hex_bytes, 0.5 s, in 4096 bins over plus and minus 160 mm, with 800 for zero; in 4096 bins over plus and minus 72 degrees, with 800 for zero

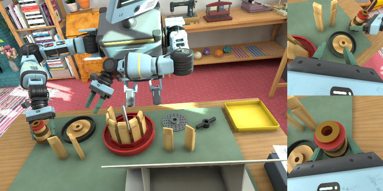R -521 587 547, 18 65 -74, -97 0 -23, 71. L -297 516 621, -53 64 -56, -73 0 69, 56. Base. Camera 644, -7 60 79, 99 12 0

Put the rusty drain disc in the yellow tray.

80080080080080080070771E4CF3D28FE7F772B7E5800800800
